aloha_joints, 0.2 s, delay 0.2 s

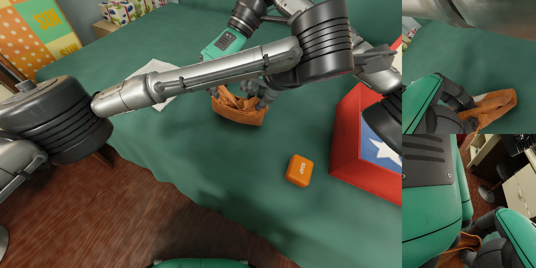R joints 106 19 -63 62 106 -100 -82, 626 -47 150, 1 0 -100, -59 80 0, 0, tips 17 44 122, 25 59 126, 7 56 124, -10 43 56, -22 42 51. L joints 105 -1 -75 91 38 -101 80, 574 -142 152, 0 0 -100, -100 -1 0, 1, tips 15 -41 122, 22 -59 125, 3 -55 124, -10 -43 56, -22 -42 51. Torso joints 21. Base. Head 0 27. Camera 295 0 435, 56 0 -83, 0 -100 0
[1.829, -0.015, -1.308, 1.590, 0.658, -1.770, 1.390, 0.01, 0.015, -0.041, 0.122, 0.022, -0.059, 0.125, 0.003, -0.055, 0.124, -0.010, -0.043, 0.056, -0.022, -0.042, 0.051, 1.846, 0.339, -1.099, 1.077, 1.842, -1.748, -1.429, 0.00, 0.017, 0.044, 0.122, 0.025, 0.059, 0.126, 0.007, 0.056, 0.124, -0.010, 0.043, 0.056, -0.022, 0.042, 0.051, 0.021, 0.000, 0.000, 0.000, -0.001, 0.479]

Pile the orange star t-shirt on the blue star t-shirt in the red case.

[1.949, -0.031, -1.329, 1.516, 0.780, -1.731, 1.383, 0.00, 0.019, -0.068, 0.108, 0.021, -0.043, 0.119, 0.005, -0.042, 0.117, -0.011, -0.044, 0.056, -0.021, -0.041, 0.052, 1.907, 0.306, -1.083, 0.986, 1.851, -1.797, -1.438, 0.00, 0.019, 0.071, 0.108, 0.020, 0.040, 0.118, 0.005, 0.042, 0.117, -0.010, 0.043, 0.056, -0.021, 0.041, 0.052, 0.021, 0.000, 0.000, 0.000, -0.001, 0.479]
